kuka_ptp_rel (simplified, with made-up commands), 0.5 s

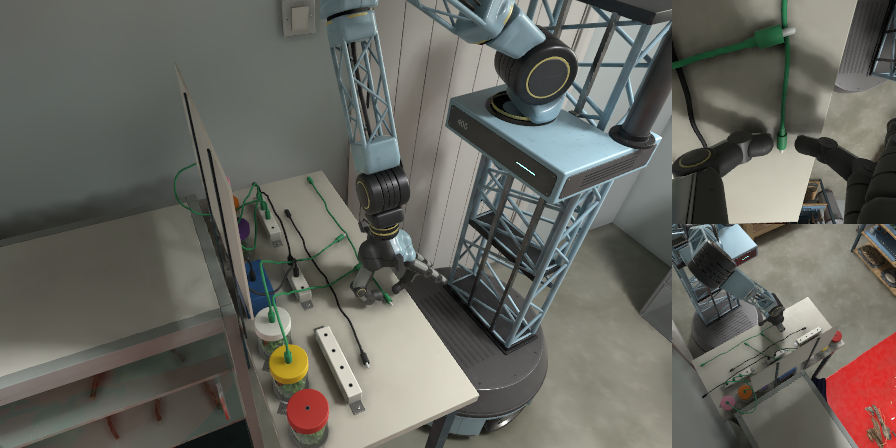R joints 21 52 36 133 99 -19 88, 484 133 864, -4 16 -99, -100 6 5, 24, tips 0 -25 158, 30 125 157, 0 23 160, -30 124 157. Torso joints 625. Camera 910 665 1678, -36 -65 -67, -88 47 1

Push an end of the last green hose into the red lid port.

PTP_REL {A1 -0.81, A2 0.30, A3 -0.96, A4 -0.11, A5 -2.00, A6 0.55, A7 1.73}
